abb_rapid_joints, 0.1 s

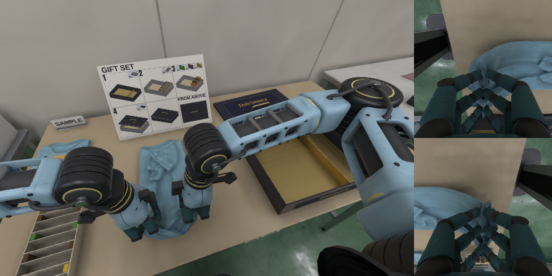R joints 93 38 -96 133 -92 75 94, 313 -38 113, 0 19 -98, -100 0 0, 0, tips 18 -10 128, 19 6 126, -19 7 127, -19 -9 128. L joints 99 44 -100 135 -89 71 90, 314 62 114, 0 -19 -98, 100 -1 0, 0, tips 19 11 128, 19 -6 126, -19 -4 126, -19 5 126. Torso joints 654. Base. Head -17 46. Camera 130 -24 555, 66 -21 -72, -30 -95 0
T_ROB_R: MoveAbsJ [93.4,38.5,-95.5,132.5,-91.6,74.7,94.2], vmax, fine, tool0;
T_ROB_R: g_MoveTo 0.4;
T_ROB_R: Set_thumb [18.3,-10.3,127.9];
T_ROB_R: Set_index [18.6,6.4,126.3];
T_ROB_R: Set_middle [-18.6,7.0,127.3];
T_ROB_R: Set_ring [-18.6,-8.6,127.7];
T_ROB_L: MoveAbsJ [98.5,43.9,-100.4,135.0,-89.1,71.4,90.2], vmax, fine, tool0;
T_ROB_L: g_MoveTo 0.5;
T_ROB_L: Set_thumb [18.8,10.6,128.1];
T_ROB_L: Set_index [18.6,-6.1,126.1];
T_ROB_L: Set_middle [-18.6,-4.5,126.2];
T_ROB_L: Set_ring [-18.6,5.0,126.2];
Set_torso [654.5];
Set_base [0.0,0.0,0.0];
Set_head [-17.4,46.1];

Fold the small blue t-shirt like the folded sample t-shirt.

T_ROB_R: MoveAbsJ [95.9,38.2,-91.9,130.3,-86.0,77.4,92.1], vmax, fine, tool0;
T_ROB_R: g_MoveTo 0.0;
T_ROB_R: Set_thumb [18.3,12.6,114.7];
T_ROB_R: Set_index [18.6,-23.4,105.1];
T_ROB_R: Set_middle [-18.6,-25.0,103.3];
T_ROB_R: Set_ring [-18.6,23.7,104.2];
T_ROB_L: MoveAbsJ [101.5,44.2,-97.2,133.1,-83.1,73.9,87.7], vmax, fine, tool0;
T_ROB_L: g_MoveTo 0.0;
T_ROB_L: Set_thumb [18.8,-12.6,114.8];
T_ROB_L: Set_index [18.6,23.8,104.1];
T_ROB_L: Set_middle [-18.6,24.2,104.1];
T_ROB_L: Set_ring [-18.6,-23.7,104.2];
Set_torso [653.4];
Set_base [0.1,0.0,0.0];
